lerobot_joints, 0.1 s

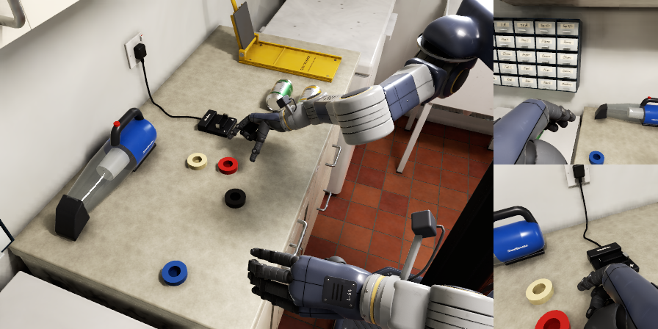R joints -17 94 128 116 -3 -55 -53, 474 -423 61, 71 14 -69, 21 -98 1, 65, tips 15 -8 124, 15 101 125, 6 44 74, -10 40 66, -22 39 59. L joints 9 57 -2 83 56 -89 11, 597 75 288, 0 -72 -69, -91 29 -30, 96, tips 15 12 123, 21 -106 124, 4 -106 125, -13 -107 122, -28 -104 102. Torso joints 620. Camera 794 356 830, -28 -65 -71, -92 39 0
{"right_j1.pos": -17.2, "right_j2.pos": 94.1, "right_j3.pos": 128.1, "right_j4.pos": 115.9, "right_j5.pos": -3.4, "right_j6.pos": -54.7, "right_j7.pos": -53.5, "right_grip.pos": 67, "right_thumb_x.pos": 15.2, "right_thumb_y.pos": -7.7, "right_thumb_z.pos": 124.4, "right_index_x.pos": 15.5, "right_index_y.pos": 100.7, "right_index_z.pos": 125.2, "right_middle_x.pos": 5.9, "right_middle_y.pos": 43.6, "right_middle_z.pos": 74.5, "right_ring_x.pos": -9.7, "right_ring_y.pos": 40.1, "right_ring_z.pos": 66.1, "right_little_x.pos": -21.6, "right_little_y.pos": 39.1, "right_little_z.pos": 59.4, "left_j1.pos": 9.1, "left_j2.pos": 56.7, "left_j3.pos": -2.0, "left_j4.pos": 82.5, "left_j5.pos": 56.2, "left_j6.pos": -88.7, "left_j7.pos": 10.6, "left_grip.pos": 100, "left_thumb_x.pos": 15.0, "left_thumb_y.pos": 11.9, "left_thumb_z.pos": 123.1, "left_index_x.pos": 21.1, "left_index_y.pos": -105.6, "left_index_z.pos": 124.2, "left_middle_x.pos": 4.0, "left_middle_y.pos": -106.2, "left_middle_z.pos": 125.3, "left_ring_x.pos": -12.6, "left_ring_y.pos": -106.9, "left_ring_z.pos": 121.5, "left_little_x.pos": -28.1, "left_little_y.pos": -104.4, "left_little_z.pos": 102.2, "t1.pos": 620.1}

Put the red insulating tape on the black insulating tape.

{"right_j1.pos": -17.3, "right_j2.pos": 90.8, "right_j3.pos": 130.8, "right_j4.pos": 110.9, "right_j5.pos": 2.7, "right_j6.pos": -51.9, "right_j7.pos": -54.9, "right_grip.pos": 67, "right_thumb_x.pos": 15.2, "right_thumb_y.pos": -7.1, "right_thumb_z.pos": 124.3, "right_index_x.pos": 15.5, "right_index_y.pos": 100.9, "right_index_z.pos": 125.1, "right_middle_x.pos": 6.0, "right_middle_y.pos": 43.6, "right_middle_z.pos": 74.6, "right_ring_x.pos": -9.8, "right_ring_y.pos": 40.4, "right_ring_z.pos": 66.2, "right_little_x.pos": -21.5, "right_little_y.pos": 39.2, "right_little_z.pos": 59.3, "left_j1.pos": 9.0, "left_j2.pos": 56.7, "left_j3.pos": -2.0, "left_j4.pos": 82.6, "left_j5.pos": 56.2, "left_j6.pos": -88.7, "left_j7.pos": 10.5, "left_grip.pos": 100, "left_thumb_x.pos": 15.0, "left_thumb_y.pos": 11.9, "left_thumb_z.pos": 123.1, "left_index_x.pos": 21.1, "left_index_y.pos": -105.6, "left_index_z.pos": 124.2, "left_middle_x.pos": 4.0, "left_middle_y.pos": -106.2, "left_middle_z.pos": 125.3, "left_ring_x.pos": -12.6, "left_ring_y.pos": -106.9, "left_ring_z.pos": 121.5, "left_little_x.pos": -28.1, "left_little_y.pos": -104.4, "left_little_z.pos": 102.2, "t1.pos": 620.5}
